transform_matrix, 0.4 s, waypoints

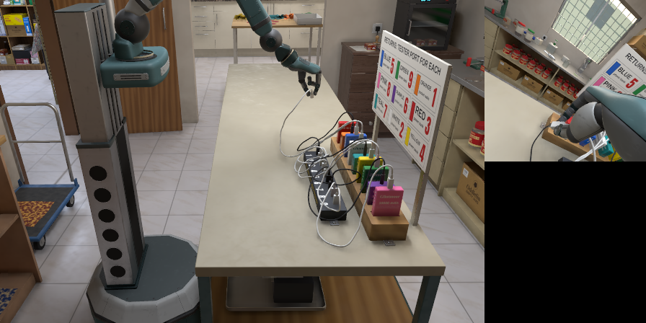R 669 -42 210, 18 8 -98, 96 -23 16, 1, tips 15 35 125, 16 57 126, 7 45 62. Base. Camera 371 -1413 639, 3 89 -45, 100 -4 -1
matrix: 0.209 0.961 0.183 0.669 0.971 -0.226 0.078 -0.042 0.116 0.161 -0.980 0.210; gripper: 0.001; thumb: 0.015 0.035 0.125; index: 0.016 0.057 0.126; middle: 0.007 0.045 0.062
base: 0.000 0.000 0.000

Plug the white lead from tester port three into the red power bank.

matrix: 0.087 0.993 0.079 0.774 0.993 -0.079 -0.092 -0.118 -0.085 0.086 -0.993 0.225; gripper: 0.000; thumb: 0.016 0.055 0.118; index: 0.019 0.038 0.118; middle: 0.007 0.046 0.063
